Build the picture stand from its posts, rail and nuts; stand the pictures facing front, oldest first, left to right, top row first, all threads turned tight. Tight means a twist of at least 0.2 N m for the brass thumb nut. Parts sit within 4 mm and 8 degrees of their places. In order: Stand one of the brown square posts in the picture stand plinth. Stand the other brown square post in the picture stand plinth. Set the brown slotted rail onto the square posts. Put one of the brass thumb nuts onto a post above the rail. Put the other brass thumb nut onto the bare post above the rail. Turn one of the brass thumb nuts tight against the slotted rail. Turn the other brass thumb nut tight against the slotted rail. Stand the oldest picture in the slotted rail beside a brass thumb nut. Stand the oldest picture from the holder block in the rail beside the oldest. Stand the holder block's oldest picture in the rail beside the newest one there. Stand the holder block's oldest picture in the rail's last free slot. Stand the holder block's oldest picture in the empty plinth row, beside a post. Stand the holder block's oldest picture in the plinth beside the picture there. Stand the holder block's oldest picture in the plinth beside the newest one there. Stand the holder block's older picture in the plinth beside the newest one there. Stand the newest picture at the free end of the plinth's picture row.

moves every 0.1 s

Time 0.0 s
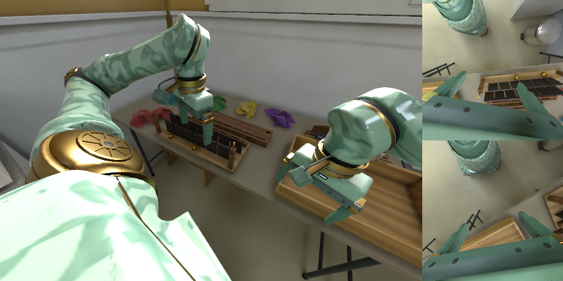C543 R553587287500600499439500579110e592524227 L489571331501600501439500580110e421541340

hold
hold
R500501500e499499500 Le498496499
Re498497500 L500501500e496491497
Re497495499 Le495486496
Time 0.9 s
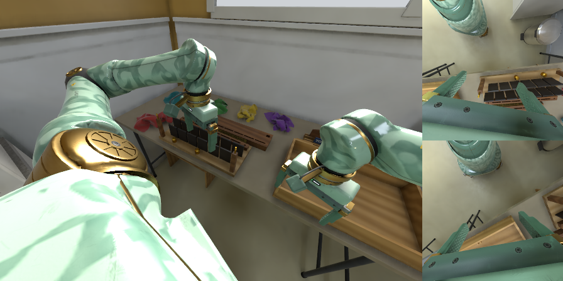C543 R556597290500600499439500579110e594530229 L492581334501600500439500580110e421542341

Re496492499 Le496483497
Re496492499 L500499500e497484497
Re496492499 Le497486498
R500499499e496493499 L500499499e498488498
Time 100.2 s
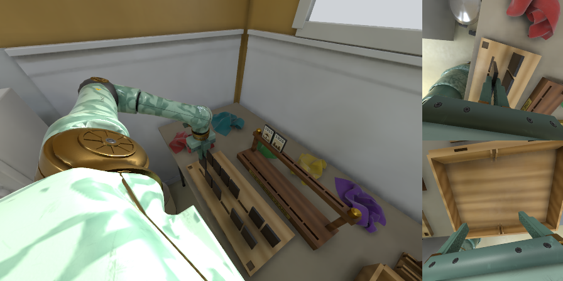C543 R611611201500600500562500421110e598543131 L491626356500600501582499557007e424548342

L537472496500465500500
L546479495500456500500e537511516
L549481495500452500500
L551482495500451500500
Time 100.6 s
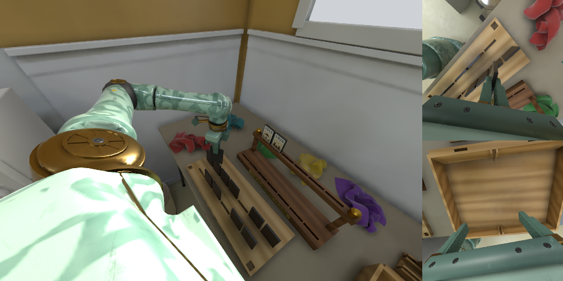C543 R611611201500600500562500421110e598542131 L509616354500600501537499593007e437551348

L550483494500450500500
L550482494500450500500
L550482495500450500500
L551482495501450500500
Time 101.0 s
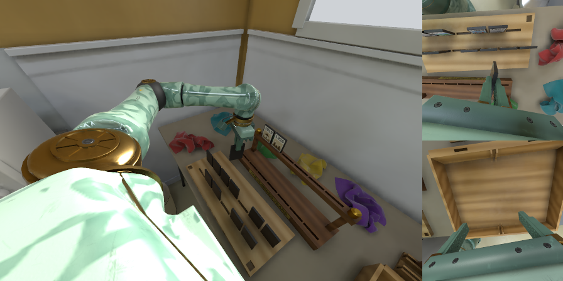C543 R611611201500600500562500421110e598542131 L530609352500600500466500594007e457552352

L550482494501451500500
L550482494500451500500
L550484494500450499500
L550489494501450499500
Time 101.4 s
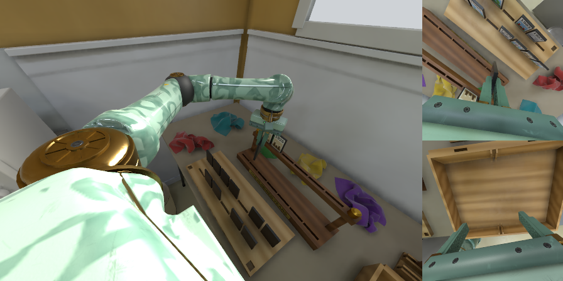C543 R611611201500600500562500421110e598542131 L549602350499600500418499557007e479547351

L550494494501451500500
L549500495500452500500
L547504495501454499500
L538505496501462499500
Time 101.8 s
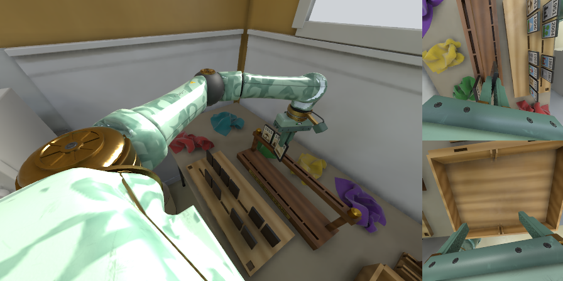C543 R611611201500600500562500421110e598542131 L572601347499600499402499482007e499543344

L528504497501472499500
L516503499500483499500
L506502500500492499500
hold
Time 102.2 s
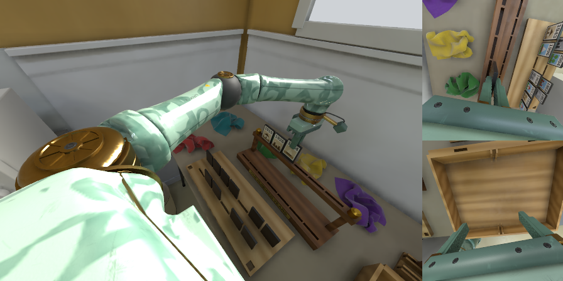C543 R611611201500600500562500421110e598542131 L580602346500600500410500456007e508543339

hold
hold
hold
hold
L504500504
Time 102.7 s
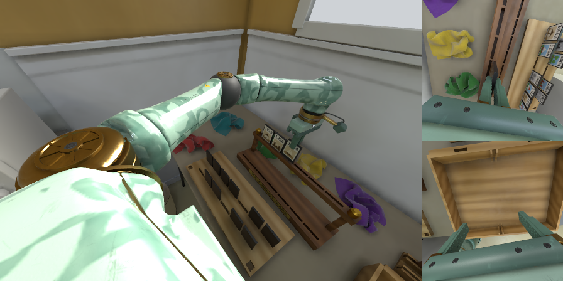C543 R611611201500600500562500421110e598542131 L580602346500600500411500455007e507543339

L508501507501501500500
L506504505
L502507501
L499510500
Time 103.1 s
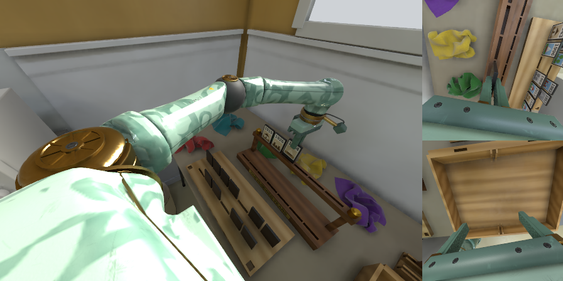C543 R611611201500600500562500421110e598542131 L582604348500600501410500456007e510545337

L499511500
L499510500
L500508500
hold
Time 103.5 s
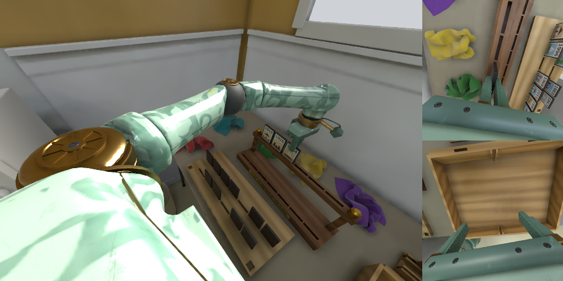C543 R611611201500600500562500421110e598542131 L582608348500600500410500456007e510547337

L499502499
hold
hold
hold
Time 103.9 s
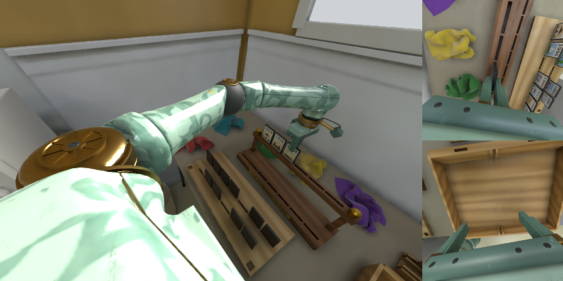C543 R611611201500600500562500421110e598542131 L582608348501600501410501456007e510547337

hold
hold
hold
hold
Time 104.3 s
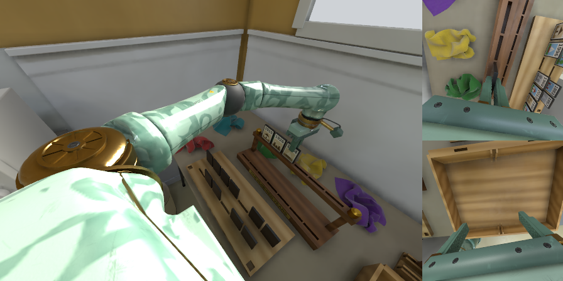C543 R611611201500600500562500421110e598542131 L582608348501600501410501456007e510547337

hold
hold
L500502500500500500519
hold
L499501500
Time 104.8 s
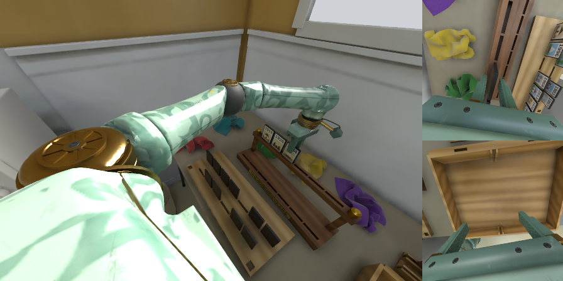C543 R611611201500600500562500421110e598542131 L582609348501600501410501456026e510547337

hold
hold
L500494500
L500487500
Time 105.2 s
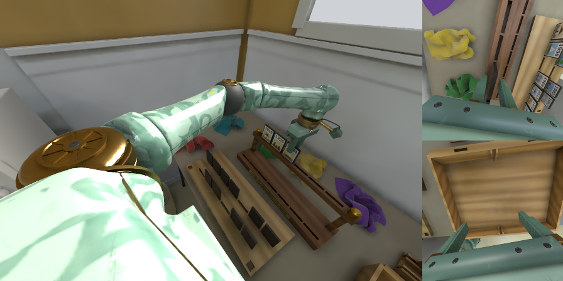C543 R611611201500600500562500421110e598542131 L582608348500600501410501456026e510547337

L495479500
L488474501
L476482503500499500500
L463496504
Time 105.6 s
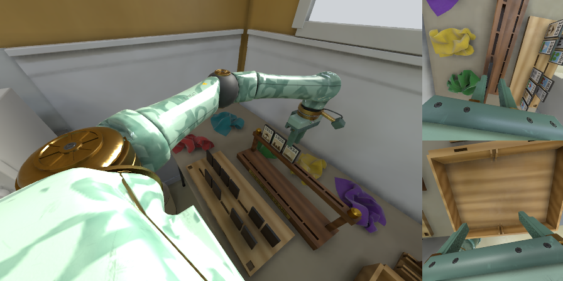C543 R611611201500600500562500421110e598542131 L577600349501600501410501456026e504542341

L453509505499498501500
L449516506499498501500
L449522505499498501500
L450526505
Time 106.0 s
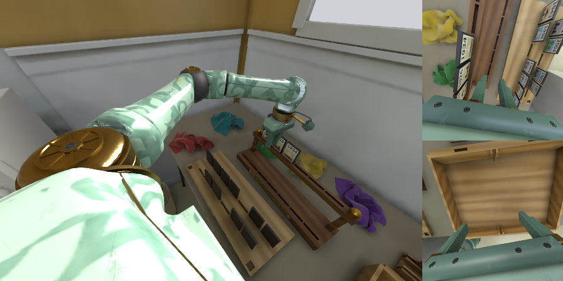C543 R611611201500600500562500421110e598542131 L557605351501600501411501453026e485544350

L452528505500498500500
L452529505
L453529505499498501500
L453529505
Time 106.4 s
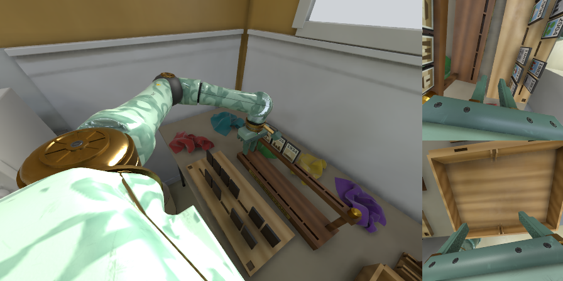C543 R611611201500600500562500421110e598542131 L538618354501600500413501451026e466549352

L453529505500498501500
L453529505
L455527505500499500500
L458526504500499500500
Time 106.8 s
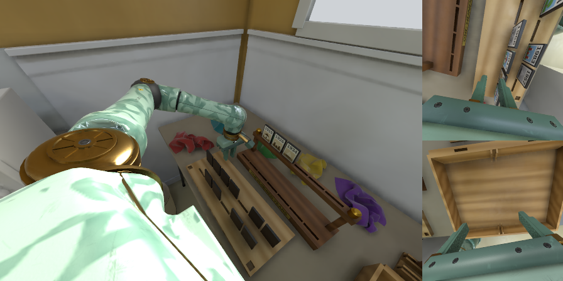C543 R611611201500600500562500421110e598542131 L521628356500600500413500450026e449552351

L467520504
L478513502500499500500
L488506501
hold
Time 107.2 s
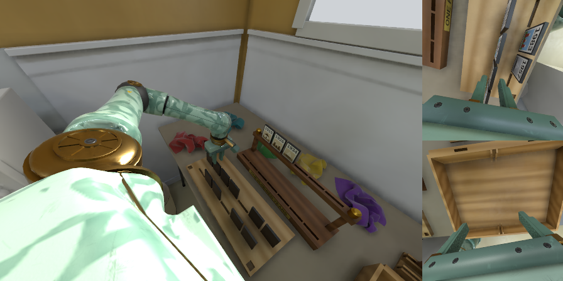C543 R611611201500600500562500421110e598542131 L508636357500600500414500449026e441553349

L499500500
hold
hold
L500503500
L500507500
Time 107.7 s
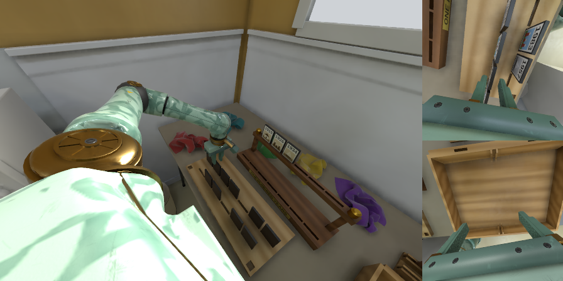C543 R611611201500600500562500421110e598542131 L508637357500600500414500449026e441553349

L500513501
L499517501500501500500
L499515500
L500510500501500499474
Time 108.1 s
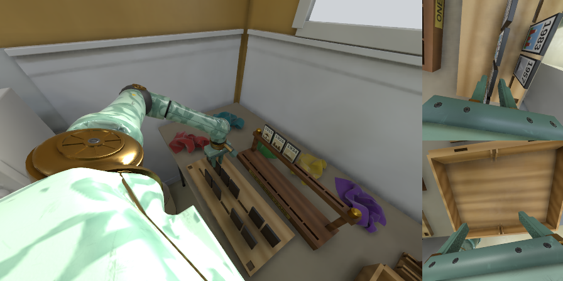C543 R611611201500600500562500421110e598542131 L508643357500600500414500449026e443555349

L500505500
L500501500500500500500
hold
hold
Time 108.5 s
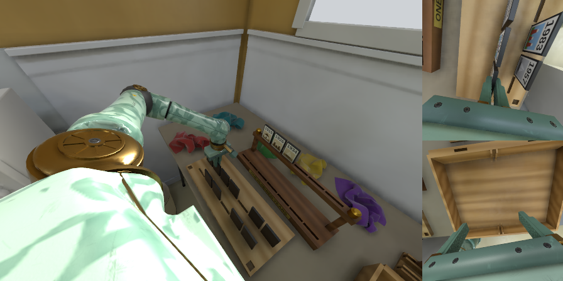C543 R611611201500600500562500421110e598542131 L508644358500600501414500449007e443556349

L500496500
L500488500
L500473500
L500461499
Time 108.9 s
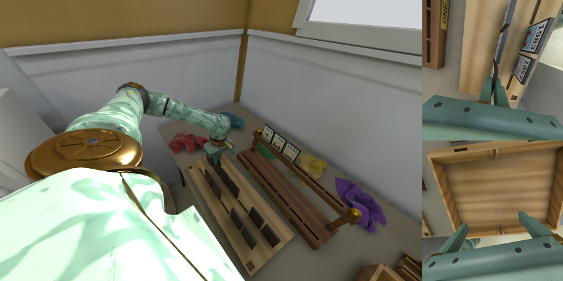C543 R611611201500600500562500421110e598542130 L508637357500600501414501449007e442554349

L501451499500502500500
L504448498500506500500
L514450495499517500500
L525456492499529500500e518488506
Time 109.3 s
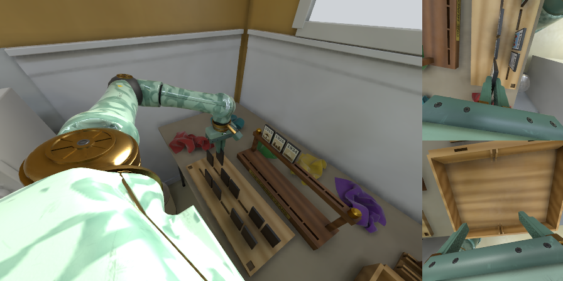C543 R611611201500600500562500421110e598543131 L512616356501600500407501464007e439548349

L536461489500540501500
L542466487500548500500
L545471486500551500500
L545476486500552500500
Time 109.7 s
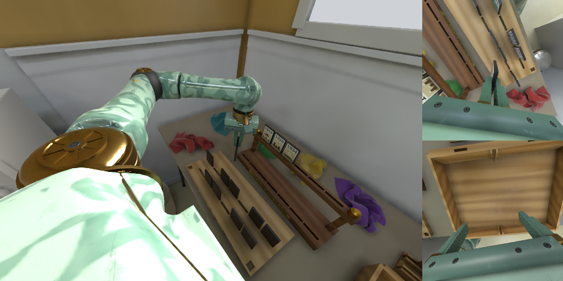C543 R611612201500600500562500421110e598543131 L529603351500600501405500532007e454545352

L545485486500552500500
L544494485499552500500
L544500485500552499500
L545501486500552499500
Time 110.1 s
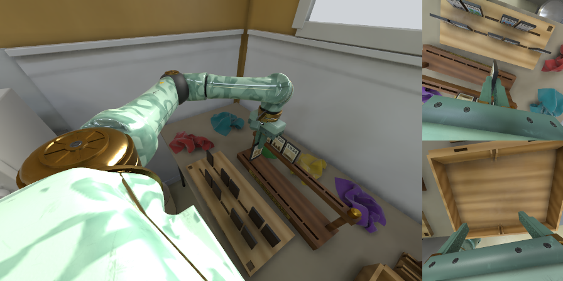C543 R611612201500600500562500421110e598542131 L545600345499600500445500583007e473547352

L545502486500552499500
L545502486500552499500
L544503486500552499500
L545503486500552499500
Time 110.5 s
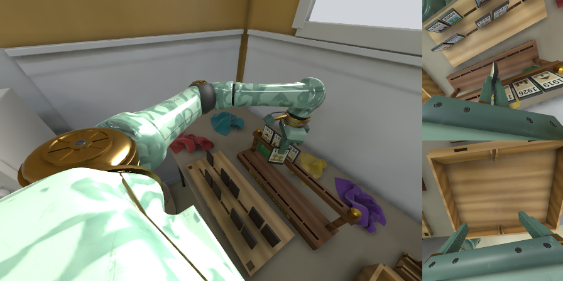C543 R611612201500600500562500421110e598543131 L567601338499600500526501596007e492552346

L545503486500552499500
L543502487500551498500
L537502488500544498500
L530501491500535499500
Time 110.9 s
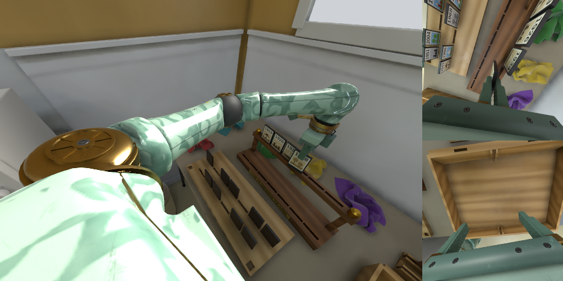C543 R611612201500600500562500421110e598542131 L583602333499600499581501558007e510556336

L519500495501522499500
L509500498501511499500
L502500500501504499500
L500500501
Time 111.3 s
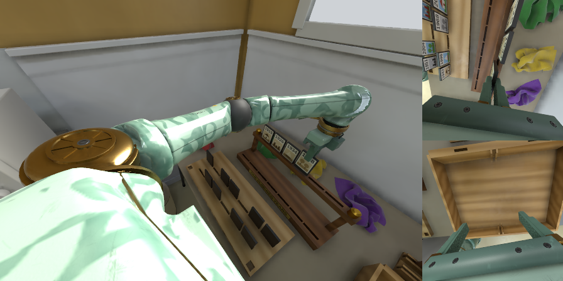C543 R611612201500600500562500421110e598543131 L587602332500600500589500545007e515556331

hold
hold
hold
L504500504
L508501507500501499500
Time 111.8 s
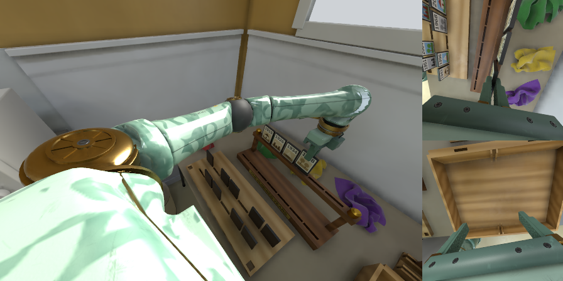C543 R611612201500600500562500421110e598543131 L589603333500600500589500545007e516556331

L507504505
L502506502
L499509500
L499510500
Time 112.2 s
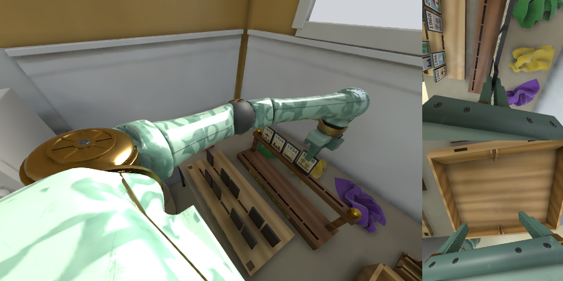C543 R611612201500600500562500421110e598543131 L590605334501600501590499544007e517557329

L499512500
L499515501
L499516501
hold
hold
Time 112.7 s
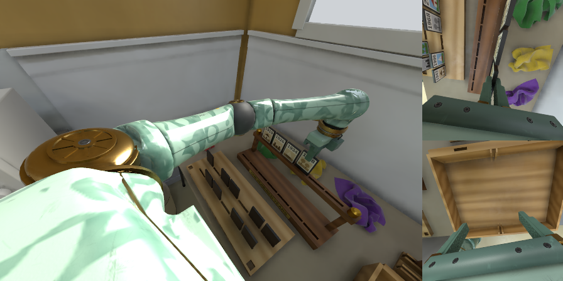C543 R612612201500600500562500421110e599543131 L591605334502600502590498544007e518557330

L499512501
L498508500
L498501500
L497494499
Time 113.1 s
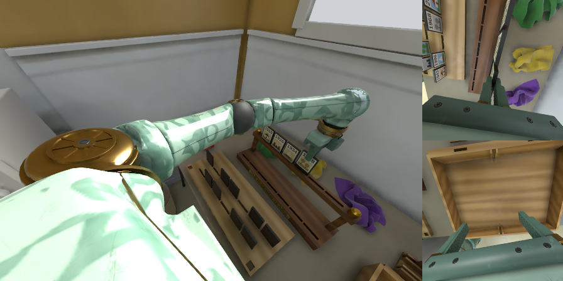C543 R611612201500600500562500421110e598542131 L590605334501600501590499544007e517557329

L495492496499499501500
L494492494
L495496495
L497498497
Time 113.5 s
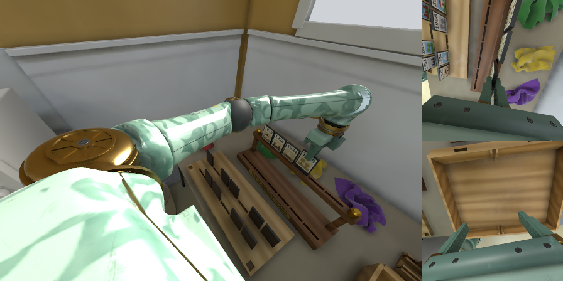C543 R611611201500600500562500421110e598543131 L588602332500600500589499545007e515556331

hold
hold
hold
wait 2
L503500504
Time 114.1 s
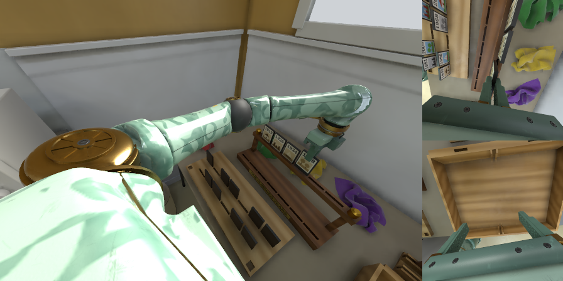C543 R611612201500600500562500421110e598543131 L588602332500600500590500545007e515556331

L507502507499500500500
L505504506
L501507502
L499510500
